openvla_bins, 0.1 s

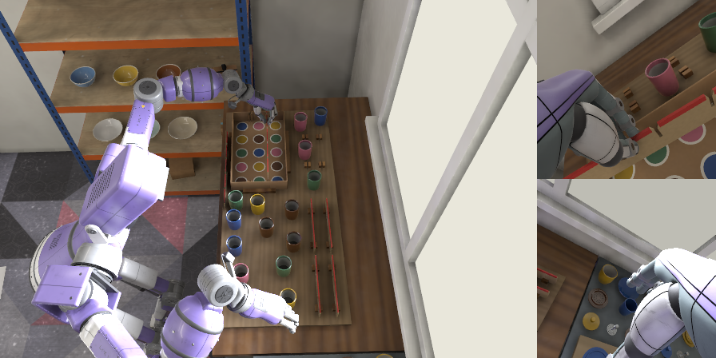R 2 332 1164, 2 56 83, 99 11 -10, 96, tips 15 -12 123, 21 106 124, 4 106 125, -13 107 122. L -6 -222 1820, 11 58 81, -99 5 10, 0, tips 15 -40 124, 23 -54 125, 5 -53 125, -10 -42 56. Base. Camera 1506, -2 -56 -83

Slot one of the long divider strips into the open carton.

128 128 128 128 128 128 255 128 128 128 128 128 128 128 128 128 128 128 128 128 131 131 127 130 128 0 128 128 128 128 128 128 128 128 128 128 128 128 128 128 128
